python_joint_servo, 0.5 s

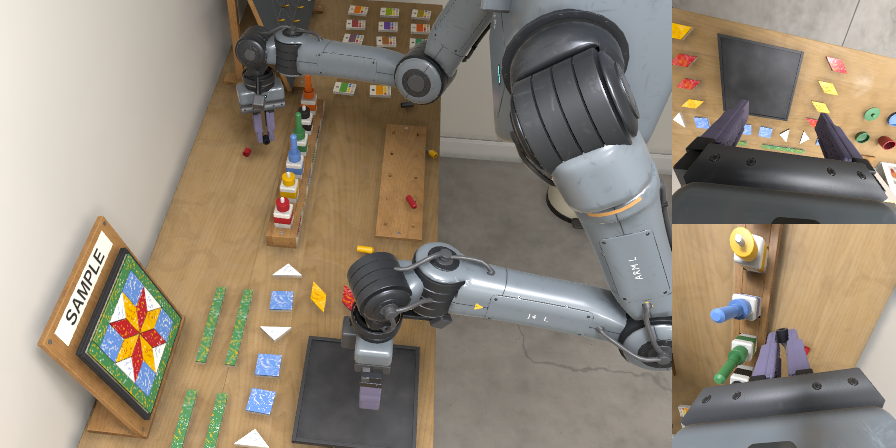R joints 18 -1 22 72 -14 -93 62, 504 -328 116, -4 14 -99, 93 37 1, 15. L joints -36 7 -1 136 28 -101 -23, 220 290 209, 0 0 -100, 0 100 0, 94. Torso joints 695. Base. Camera 218 822 1119, 7 -67 -74, -99 -11 0
right.servo_j([0.308, -0.016, 0.386, 1.254, -0.249, -1.628, 1.086])
right.gripper.move(0.015)
left.servo_j([-0.632, 0.122, -0.020, 2.371, 0.491, -1.755, -0.396])
left.gripper.move(0.094)
torso.move(0.695)
base.move(0.000, 0.000, 0.000)

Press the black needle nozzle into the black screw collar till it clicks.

right.servo_j([-0.002, 0.206, 0.187, 1.691, -0.619, -1.330, 0.839])
right.gripper.move(0.000)
left.servo_j([-0.634, 0.120, -0.021, 2.370, 0.491, -1.752, -0.396])
